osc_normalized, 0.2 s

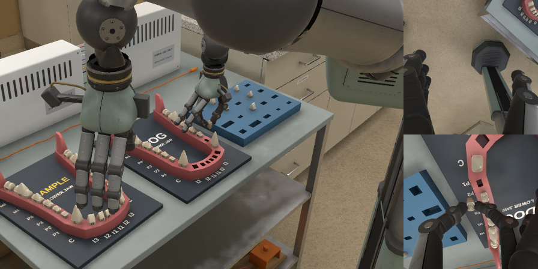R 380 -370 95, 1 1 -100, 75 67 1, 9, tips 0 -14 145, 23 95 135, 0 12 147, -23 94 136. L 425 317 403, 0 0 -100, 0 -100 0, 126, tips 0 76 145, 23 -74 147, 0 -74 147, -23 -74 147. Base. Camera 203 929 882, 13 -83 -54, -98 -18 5

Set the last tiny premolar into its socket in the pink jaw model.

[0.001, 0.084, -0.004, 0.010, 0.007, 0.216, 1.00, 0.000, 0.000, 0.000, 0.000, 0.000, 0.000, 0.000, 0.000, 0.000, 0.000, 0.000, 0.000, 0.000, 0.000, 0.000, 0.000, 0.000, 0.000, -1.00, 0.000, 0.000, 0.000, 0.000, 0.000, 0.000, 0.000, 0.000, 0.000, 0.000, 0.000, 0.000, 0.000, 0.000, 0.000]
